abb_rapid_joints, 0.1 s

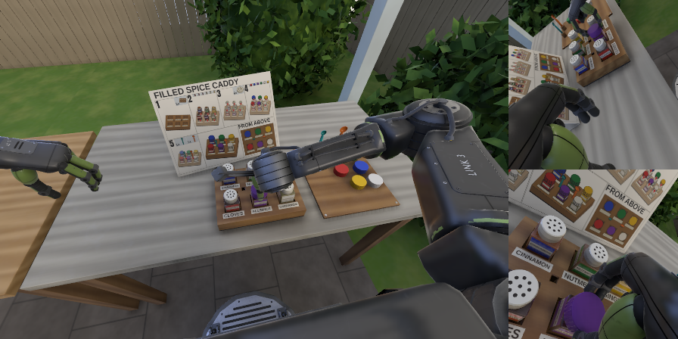R joints 87 34 -102 128 45 -91 107, 413 -89 100, -1 0 -100, 99 -16 -1, 43, tips 14 12 124, 24 70 125, 6 70 125, -10 43 56, -22 42 51. L joints 75 76 -64 98 119 -83 -57, 411 333 211, -1 0 -100, -17 99 0, 61, tips 15 -9 125, 24 -85 126, 6 -85 125, -10 -40 66, -21 -39 60. Torso joints 452. Base. Head -11 50. Camera 97 -12 569, 63 -12 -77, -19 -98 0
T_ROB_R: MoveAbsJ [87.4,33.7,-101.7,127.8,44.9,-91.0,106.9], vmax, fine, tool0;
T_ROB_R: g_MoveTo 42.7;
T_ROB_R: Set_thumb [14.1,12.4,124.4];
T_ROB_R: Set_index [23.6,69.9,125.2];
T_ROB_R: Set_middle [5.9,70.3,124.9];
T_ROB_R: Set_ring [-10.5,43.3,55.6];
T_ROB_R: Set_little [-21.9,41.6,50.7];
T_ROB_L: MoveAbsJ [75.2,75.7,-63.8,98.0,119.5,-82.6,-57.5], vmax, fine, tool0;
T_ROB_L: g_MoveTo 60.8;
T_ROB_L: Set_thumb [15.1,-8.8,124.7];
T_ROB_L: Set_index [24.1,-84.6,125.5];
T_ROB_L: Set_middle [6.2,-84.8,125.5];
T_ROB_L: Set_ring [-9.6,-40.4,66.0];
T_ROB_L: Set_little [-21.4,-38.8,59.7];
Set_torso [452.3];
Set_base [0.0,0.0,0.0];
Set_head [-10.9,50.0];

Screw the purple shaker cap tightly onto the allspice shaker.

T_ROB_R: MoveAbsJ [85.7,27.6,-99.5,123.9,49.5,-103.6,122.1], vmax, fine, tool0;
T_ROB_R: g_MoveTo 27.7;
T_ROB_R: Set_thumb [15.7,22.3,124.0];
T_ROB_R: Set_index [23.2,65.2,124.3];
T_ROB_R: Set_middle [6.1,67.0,124.1];
T_ROB_R: Set_ring [-10.3,42.8,55.6];
T_ROB_R: Set_little [-21.2,41.1,51.5];
T_ROB_L: MoveAbsJ [76.1,75.9,-64.8,98.1,119.7,-82.4,-57.4], vmax, fine, tool0;
T_ROB_L: g_MoveTo 61.1;
T_ROB_L: Set_thumb [15.1,-8.4,124.7];
T_ROB_L: Set_index [24.2,-84.7,125.5];
T_ROB_L: Set_middle [6.2,-85.7,125.4];
T_ROB_L: Set_ring [-9.6,-40.5,65.5];
T_ROB_L: Set_little [-21.2,-38.8,59.7];
Set_torso [451.0];
Set_base [0.0,-0.1,0.0];
Set_head [-10.7,50.0];
